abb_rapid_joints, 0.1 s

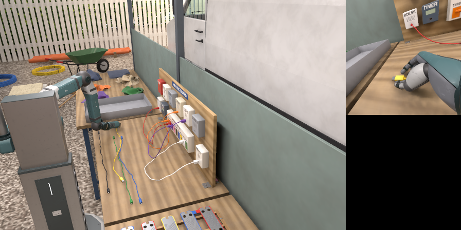R joints 50 73 106 -63 69, 468 -430 19, 83 -12 -55, -14 -99 0, 15, tips 15 26 125, 15 68 126, 7 43 74. Torso joints 707. Base. Camera -1572 -315 964, 88 -25 -40, -29 -96 -4
MoveAbsJ [50.1,72.9,105.8,-62.8,68.6], vmax, fine, tool0;
g_MoveTo 14.7;
Set_thumb [15.1,25.8,124.6];
Set_index [15.0,67.7,125.6];
Set_middle [6.6,43.4,74.0];
Set_torso [707.5];
Set_base [0.0,0.0,0.0];

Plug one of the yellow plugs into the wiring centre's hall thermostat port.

MoveAbsJ [50.0,74.5,104.1,-62.7,68.6], vmax, fine, tool0;
Set_thumb [15.1,26.0,124.6];
Set_index [14.9,67.7,125.6];
Set_middle [6.6,43.5,73.3];
